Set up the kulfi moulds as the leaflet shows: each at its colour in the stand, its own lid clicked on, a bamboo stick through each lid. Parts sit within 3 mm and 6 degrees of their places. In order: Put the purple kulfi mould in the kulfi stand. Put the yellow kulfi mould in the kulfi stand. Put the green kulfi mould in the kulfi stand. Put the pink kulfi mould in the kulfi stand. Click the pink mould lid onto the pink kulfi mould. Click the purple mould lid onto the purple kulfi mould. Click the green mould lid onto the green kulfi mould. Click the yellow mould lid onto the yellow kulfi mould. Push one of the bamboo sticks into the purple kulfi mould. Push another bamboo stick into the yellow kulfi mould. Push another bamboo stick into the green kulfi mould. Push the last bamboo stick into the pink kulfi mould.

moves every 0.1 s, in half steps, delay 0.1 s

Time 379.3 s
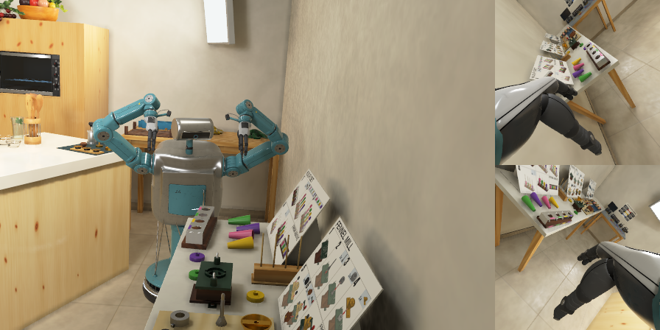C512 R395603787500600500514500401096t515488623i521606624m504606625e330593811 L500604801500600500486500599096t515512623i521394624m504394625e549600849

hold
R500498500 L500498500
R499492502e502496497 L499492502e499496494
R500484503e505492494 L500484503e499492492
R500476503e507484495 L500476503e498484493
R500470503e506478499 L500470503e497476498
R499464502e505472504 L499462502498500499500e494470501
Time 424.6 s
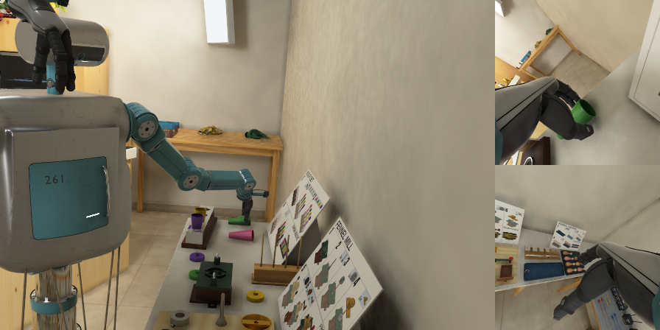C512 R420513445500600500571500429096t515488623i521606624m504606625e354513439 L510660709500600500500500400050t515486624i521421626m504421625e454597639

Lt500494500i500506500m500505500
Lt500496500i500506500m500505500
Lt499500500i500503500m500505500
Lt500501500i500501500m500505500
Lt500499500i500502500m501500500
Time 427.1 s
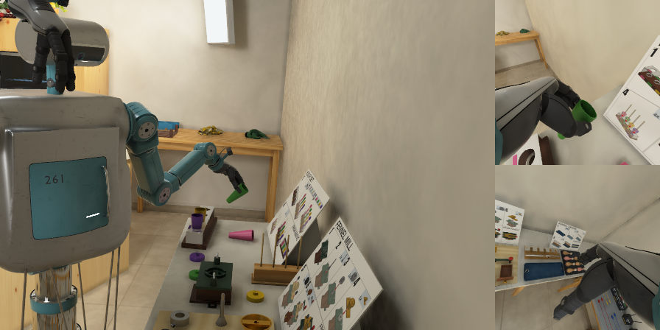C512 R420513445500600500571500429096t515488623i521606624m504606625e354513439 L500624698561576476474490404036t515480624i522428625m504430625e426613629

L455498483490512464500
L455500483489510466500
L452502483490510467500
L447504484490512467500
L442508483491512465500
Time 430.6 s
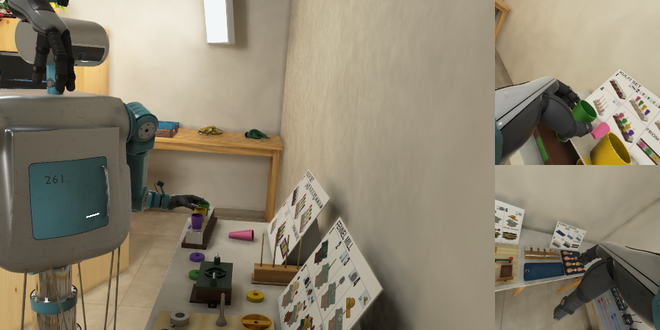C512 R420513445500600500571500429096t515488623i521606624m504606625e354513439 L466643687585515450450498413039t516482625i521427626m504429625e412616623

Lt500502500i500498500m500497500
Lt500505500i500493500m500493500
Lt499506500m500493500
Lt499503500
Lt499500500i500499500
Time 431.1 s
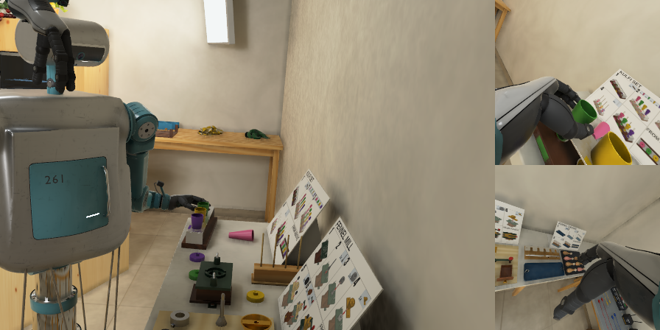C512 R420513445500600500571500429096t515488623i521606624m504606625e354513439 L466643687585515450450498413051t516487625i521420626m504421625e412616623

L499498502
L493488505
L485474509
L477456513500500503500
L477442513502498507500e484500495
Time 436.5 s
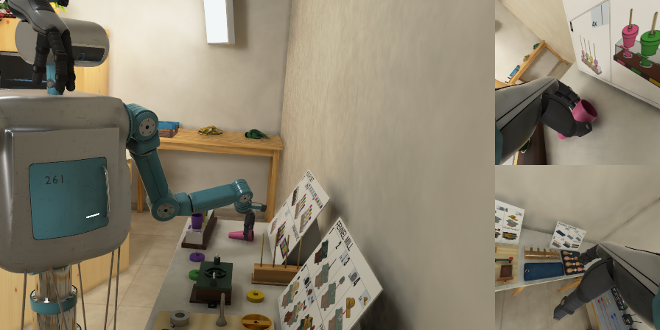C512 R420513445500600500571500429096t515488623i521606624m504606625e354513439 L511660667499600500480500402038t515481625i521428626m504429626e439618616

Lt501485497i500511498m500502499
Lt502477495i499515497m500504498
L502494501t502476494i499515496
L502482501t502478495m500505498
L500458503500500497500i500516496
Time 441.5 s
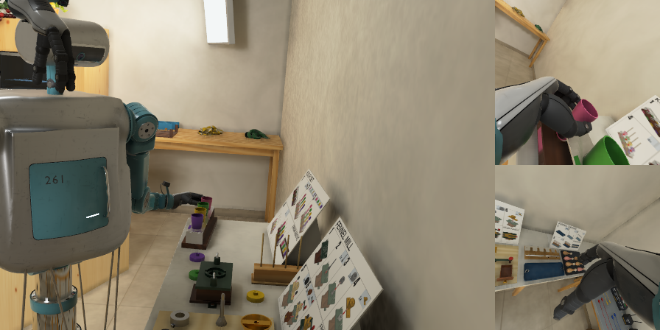C512 R420513445500600500571500429096t515488623i521606624m504606625e354513439 L467643705597514482483498402035t515480624i522430626m505431625e414616622

Lt500501500i500499500m500499500
Lt500501500i500498500m500498500
Lt500501500i500498500m500497500
Lt500502500i500497500m500497500
Lt500507500i500492500m500493500
Lt500505500i499494500m500493500
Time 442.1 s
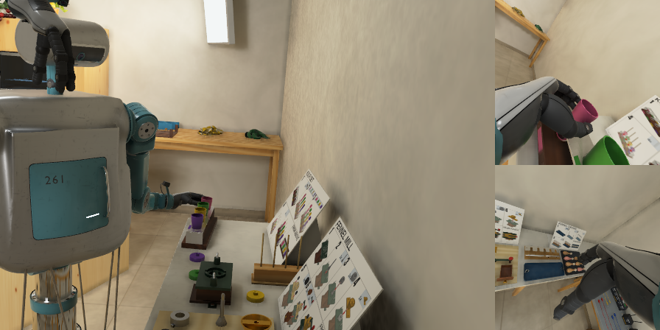C512 R420513445500600500571500429096t515488623i521606624m504606625e354513439 L467643705597514482483498402042t516483625i522426626m505427625e413616622

Lt500502500
Li499499499
L496494502
L488482503
L478466503
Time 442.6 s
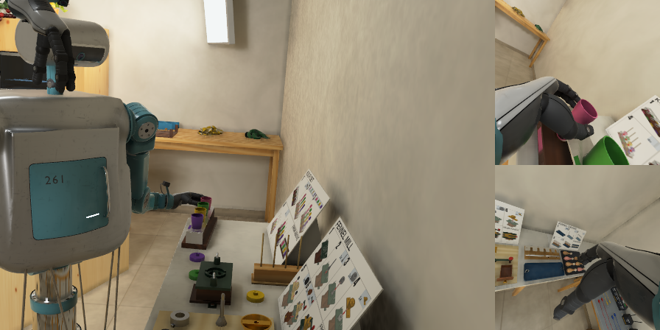C512 R420513445500600500571500429096t515488623i521606624m504606625e354513439 L466642706597514482483497402051t516486625i521421625m505421625e413616622

L470448502502502501500
L481432495506506505500e477500490
L508418483514514511500
L536416470520520516500
L553424455524522518500
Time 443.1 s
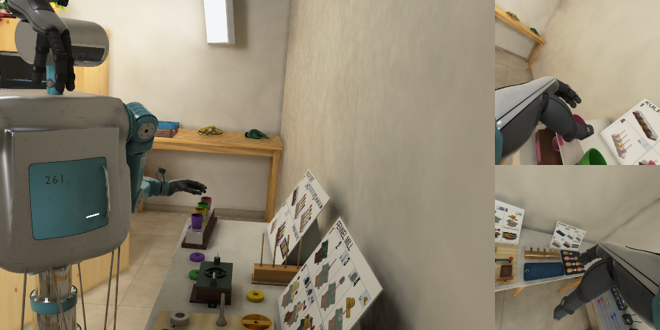C512 R420513445500600500571500429096t515488623i521606624m504606625e354513439 L464626703595521477476503403051t516486625i521420625m505421625e406616620

L564442441524522518500
L572464427522522517500
L574486418520522516500
L574500415519520515500
L571508416517518514500e521518463
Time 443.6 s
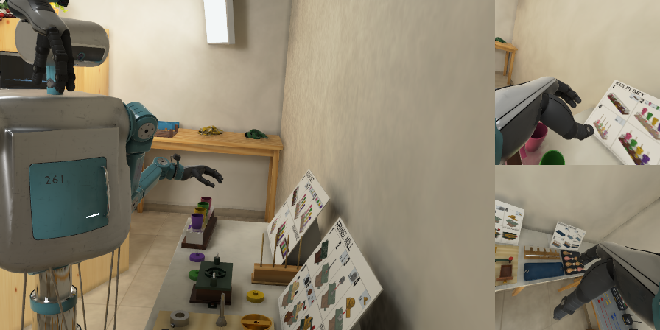C512 R420513445500600500571500429096t515488623i521606624m504606625e354513439 L481617685584542466456516412051t516486625i521420625m505421625e405618614

L572512414516516512500e544524456
L572514414516516512500e550522453
L572514414516516512500e557518450
L569514415516516512500e549514454
L572514414516516512500e538510461
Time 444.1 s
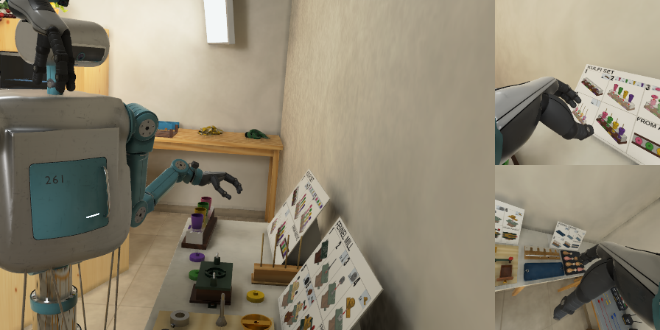C512 R420513445500600500571500429096t515488623i521606624m504606625e354513439 L498620664574555462443522421051t516486625i521420625m505421625e415623604

L571514413516516515500e530506468
L571512413516516515500e531504471
L569506412517518514500e528502477
L567500408519518515500e524500486
L564492405520520516500
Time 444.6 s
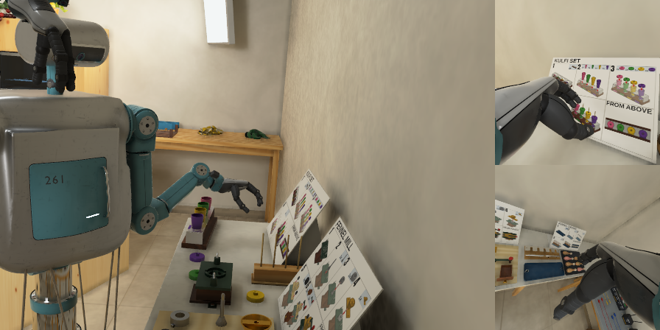C512 R420513445500600500571500429096t515488623i521606624m504606625e354513439 L517624639559571462428526436051t516486625i521420625m505421625e425624595

L561484403520520516500
L556476402519522518500
L552472401521522519500
L548466403524522518500
L545462400524522518500
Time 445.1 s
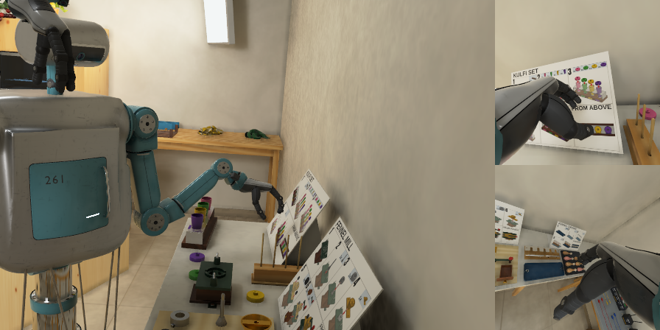C512 R420513445500600500571500429096t515488623i521606624m504606625e354513439 L532619613539586468413523456051t516486625i521420625m505421625e438623593

L546460399522524520500
L549466399522524520500e583470504
L554480402522524520500
L558500406522522520500
L562526417520520516500
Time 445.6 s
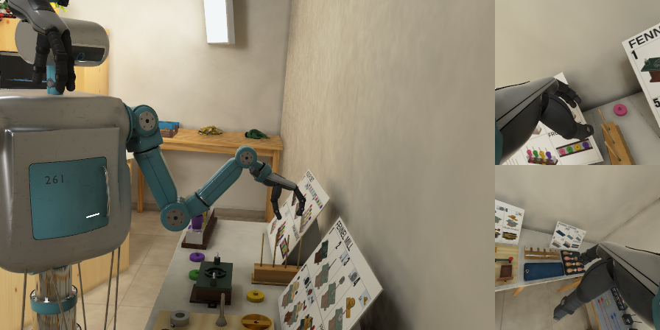C512 R420513445500600500571500429096t515488623i521606624m504606625e354513439 L544612587517597483403514480051t516486625i521420625m505421625e459615591

L566554432517518514500
L564576451514516511500
L559588467509512507500
L555596475506508505500
L554600479505508504500
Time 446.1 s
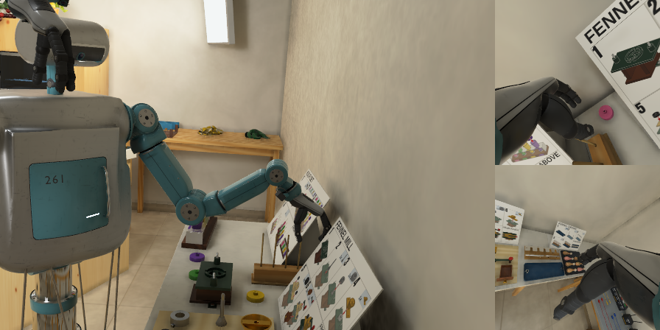C512 R420513445500600500571500429096t515488623i521606624m504606625e354513439 L559629574504600496400504494051t516486625i521420625m505421625e468609588

L550592481505508504500
L542576485505506504500
L531556489
L519538492500502500500
L511524493500502500500
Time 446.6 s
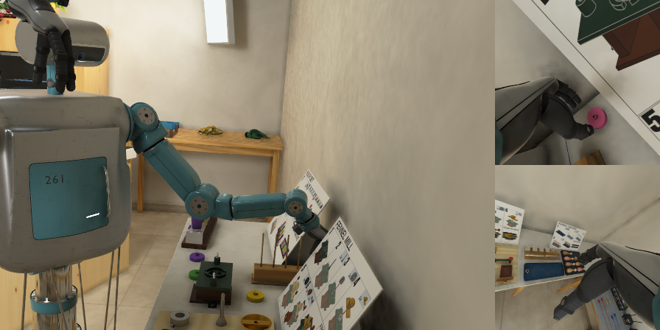C512 R420513445500600500571500429096t515488623i521606624m504606625e354513439 L570647570500600500400500499051t516486625i521420625m505421625e475604585

L505510497
hold
hold
hold
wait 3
L500512500
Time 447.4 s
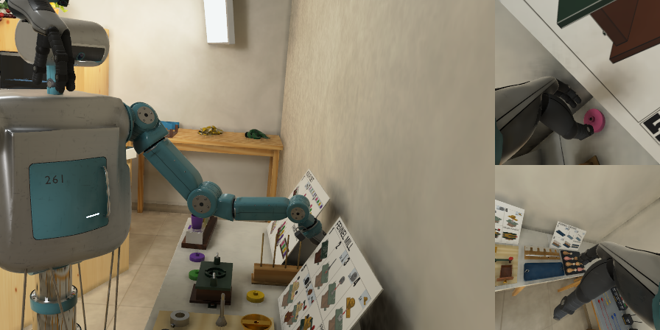C512 R420513445500600500571500429096t515488623i521606624m504606625e354513439 L571650569500600500400500500051t516486625i521420625m505421625e476603584

L500522500
L500530500
L500532500498500499500
L500536500
L500536500
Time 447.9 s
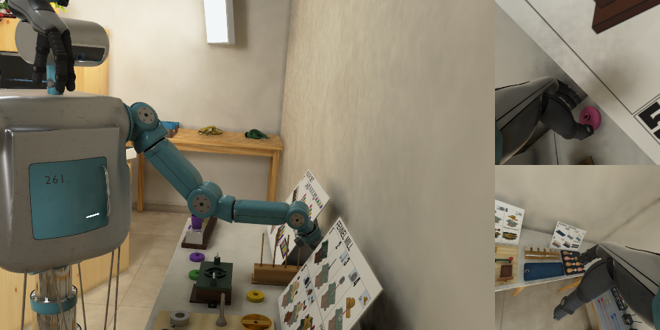C512 R420513445500600500571500429096t515488623i521606624m504606625e354513439 L571656569500600500400500500051t516486625i521420625m505421625e476602584

L500528500
L500520500
hold
hold
L500502500
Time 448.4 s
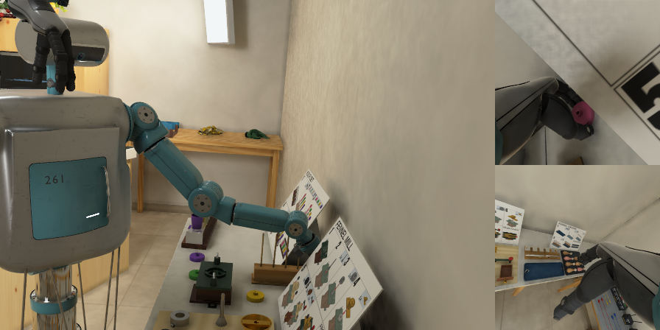C512 R420513445500600500571500429096t515488623i521606624m504606625e354513439 L571662569500600500400500500051t515486625i521420625m505421625e477602584

Lt499499500
hold
Lt500494500i500505500m500505500
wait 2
Lt500495499i500502500m500501500
Lt501484498i500508499m500503499
Lt502475495i500514498m500507498
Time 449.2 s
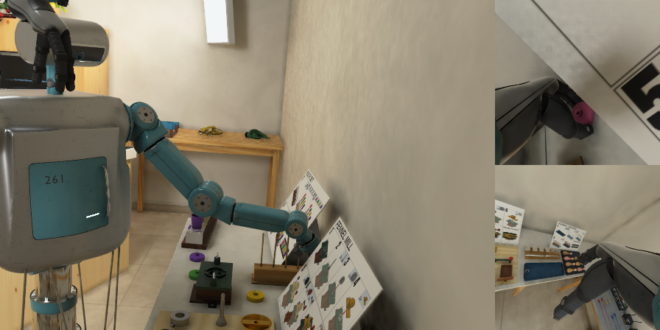C512 R420513445500600500571500429096t515488623i521606624m504606625e354513439 L571662569500600500400500500047t515485625i521423625m505423625e477602584

L500494500t502473494i500516497m500508498
L500482500t502472493i499518496m500510497
L497458500
L489432501
L478414506m500510498
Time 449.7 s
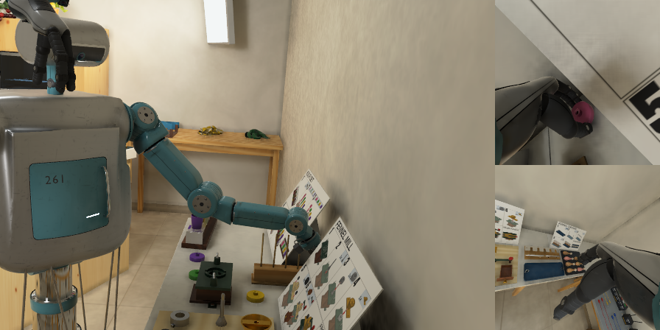C512 R420513445500600500571500429096t515488623i521606624m504606625e354513439 L570656569500600500400500500044t516483624i521424625m504424625e475604585

L469404507
L463400509
L460398509
L456398514
L453402521
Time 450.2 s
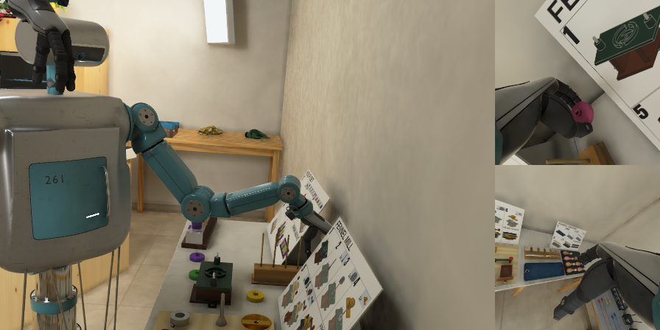C512 R420513445500600500571500429096t515488623i521606624m504606625e354513439 L561631571501600500400501500044t516482624i521424625m504424625e470608588

L444418535502498501500
L435440554502494501500
L429470569500492503500
L430500577500492503500
L432522581500492503500
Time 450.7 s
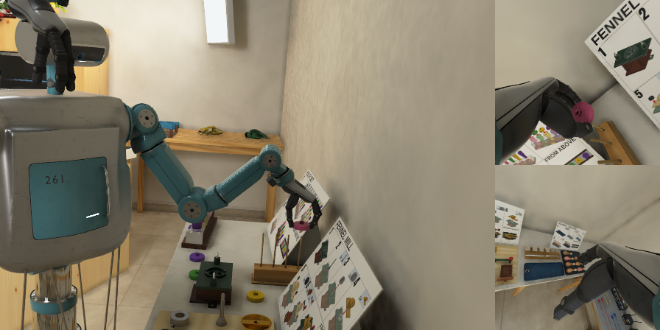C512 R420513445500600500571500429096t515488623i521606624m504606625e354513439 L545615584501600500400501496044t516482624i521424625m504424625e464612596

L433534582500492503500
L436540582502492501500
L438540583502492501500
L438536586500492500500t501474493
L439530587500492500500
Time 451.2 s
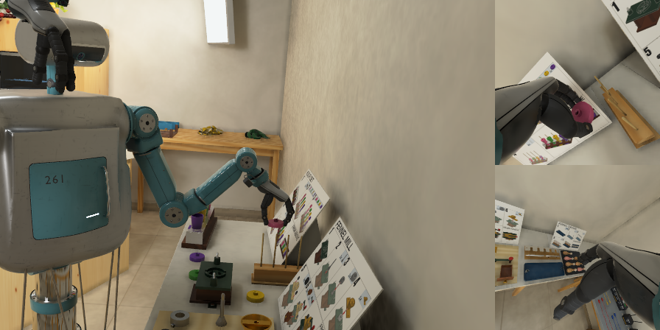C512 R420513445500600500571500429096t515488623i521606624m504606625e354513439 L528624606500600500401500489044t516482624i521424625m504424625e445619605

L441522588502492501500
L443516592502494501500e451504527
L446508595502494501500e458500528
L449502597
L452496600500496500500
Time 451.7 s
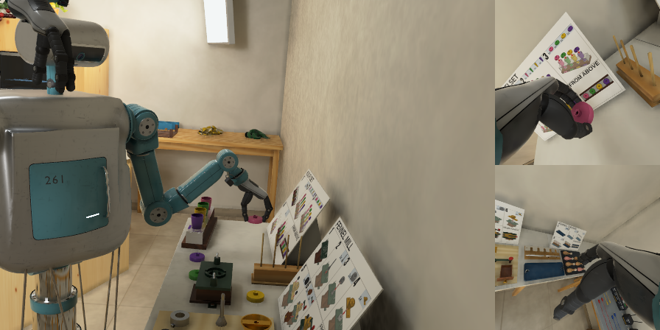C512 R420513445500600500571500429096t515488623i521606624m504606625e354513439 L515629628500600500401501483044t515483624i521424625m504424625e433621611

L454492601500494500500
L455488600502494501500
L455488600502496501500
L455488600502496501500
L454488598502494501500
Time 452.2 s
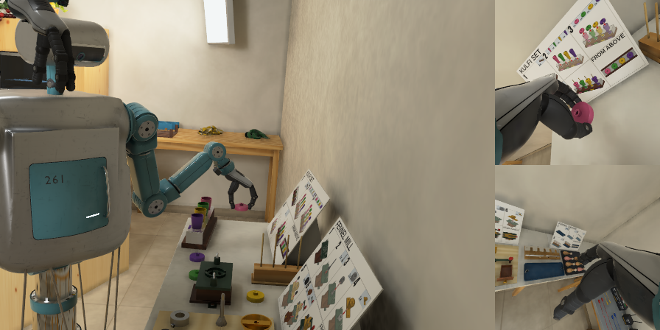C512 R420513445500600500571500429096t515488623i521606624m504606625e354513439 L501626657500600500402500479044t515483624i521424625m504424625e425616625

L452490597e488478539
L449494597500496500500
L445500594
L439504592502496501500
L434508588
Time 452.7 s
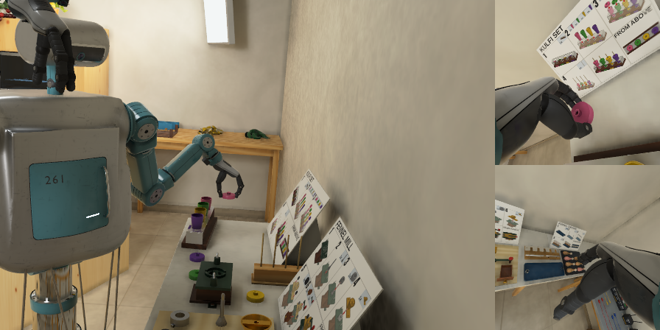C512 R420513445500600500571500429096t515488623i521606624m504606625e354513439 L488625682500600500403500476044t515483624i521424625m504424625e420609635

L432514584
L435516574
L443516560500498500500e484484518
L457514542e491488511
L471510528
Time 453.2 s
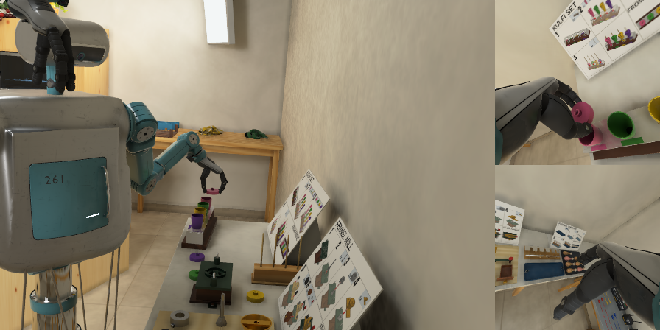C512 R420513445500600500571500429096t515488623i521606624m504606625e354513439 L473628700500600500403500475044t515483624i521424625m504424625e415605640

L482506516
hold
L499500502
hold
hold
hold
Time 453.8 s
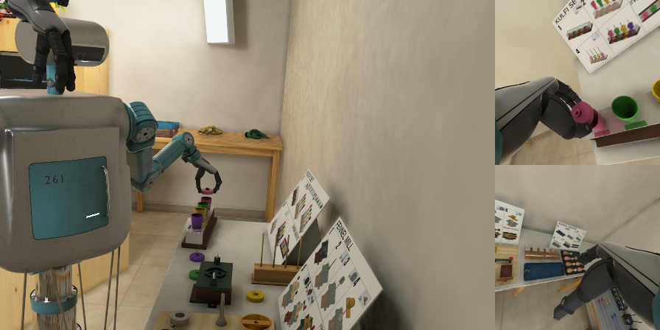C512 R420513445500600500571500429096t515488623i521606624m504606625e354513439 L468629705500600500403500474044t515483624i521424625m504424625e414603641

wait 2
L498510499499500502500
L498520496
L497526495499500502500
L497524498499500502500
L498520499
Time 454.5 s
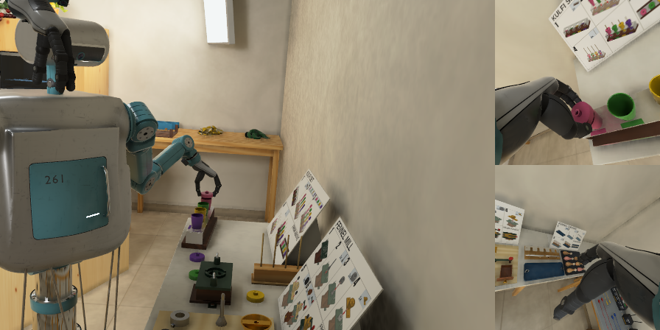C512 R420513445500600500571500429096t515488623i521606624m504606625e354513439 L468633704499600500403499474044t515483624i521424625m504424625e414604640

L500516500
L500514500
L500514500
L500516500
L498516499
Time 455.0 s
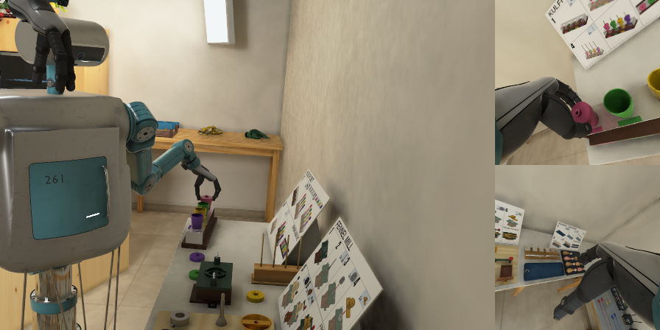C512 R420513445500600500571500429096t515488623i521606624m504606625e354513439 L468637704499600500403499474044t515483624i521424625m504424625e414605639

L498520499
hold
L498512499
L498504499
L497504500
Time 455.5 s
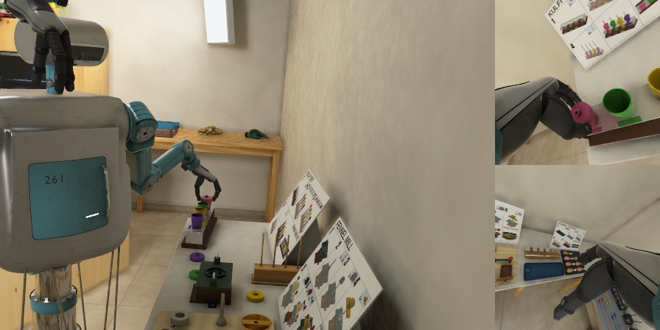C512 R420513445500600500571500429096t515488623i521606624m504606625e354513439 L468638704499600500403499474044t514483624i521424625m504424625e414605639

hold
L498504499t503473494m501510497
hold
hold
Lt501486498i500509499m500505499
Lt500499500i499500500m499500500
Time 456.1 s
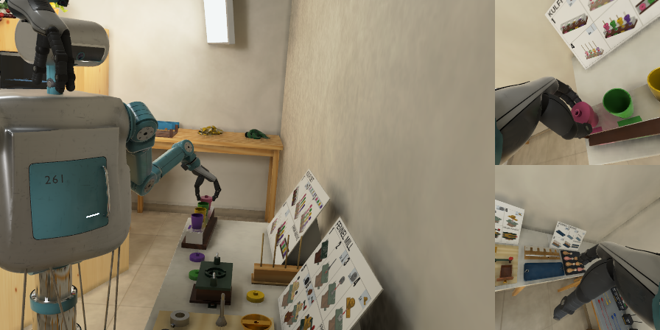C512 R420513445500600500571500429096t515488623i521606624m504606625e354513439 L468637704499600500403499474045t514484624i521424625m504424625e414605639

Lt500501500i500499500m500499500
Lt500501500i500498500m500498500
Lt500501500i500498500m500498500
Lt500502500i500497500m500497500
Lt500506500i500493500m500494500
Lt501505500i500495500
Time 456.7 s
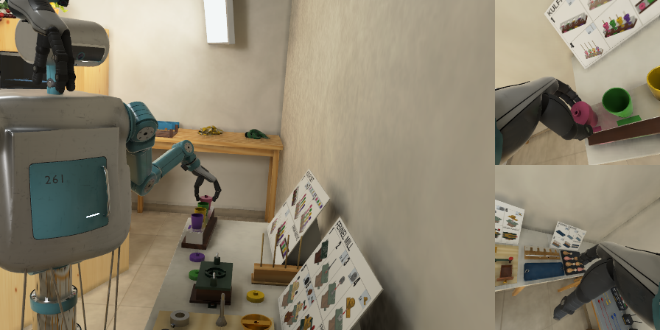C512 R420513445500600500571500429096t515488623i521606624m504606625e354513439 L468638704499600499403499474051t514486624i521421625m504420625e414605639

Lt501503500i500497500m500497500
hold
L500494500
L500484500
L502468501
